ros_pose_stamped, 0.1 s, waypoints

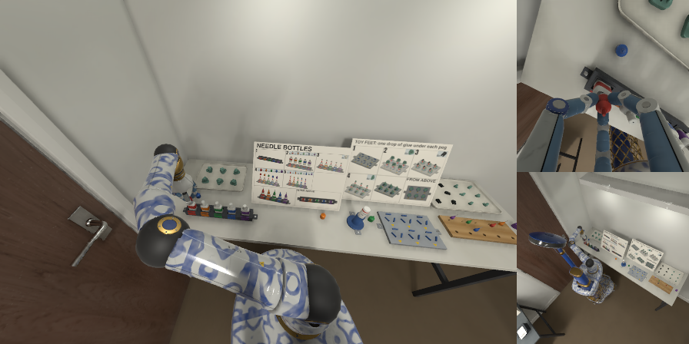R 503 346 877, -1 0 -100, -26 -97 0, 17, tips 0 -16 146, 15 8 146, -14 9 146. Base. Camera 18 135 1507, 67 -14 -73, -20 -98 0
pose: {position: {x: 0.5027, y: 0.3461, z: 0.8766}, orientation: {x: -0.992, y: 0.129, z: 0.007, w: 0.000}}
gripper: {position: 0.0169}
thumb: {thumb_x: 0.0000, thumb_y: -0.0157, thumb_z: 0.1460}
index: {index_x: 0.0148, index_y: 0.0083, index_z: 0.1457}
middle: {middle_x: -0.0144, middle_y: 0.0086, middle_z: 0.1460}
base: {forward: 0.0000, left: 0.0000, turn_left: 0.000}

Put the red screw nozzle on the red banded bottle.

pose: {position: {x: 0.5035, y: 0.3451, z: 0.8753}, orientation: {x: -0.933, y: 0.361, z: 0.007, w: -0.003}}
gripper: {position: 0.0024}
thumb: {thumb_x: 0.0000, thumb_y: -0.0100, thumb_z: 0.1433}
index: {index_x: 0.0074, index_y: 0.0045, index_z: 0.1425}
middle: {middle_x: -0.0083, middle_y: 0.0047, middle_z: 0.1428}
base: {forward: 0.0003, left: 0.0004, turn_left: 0.000}
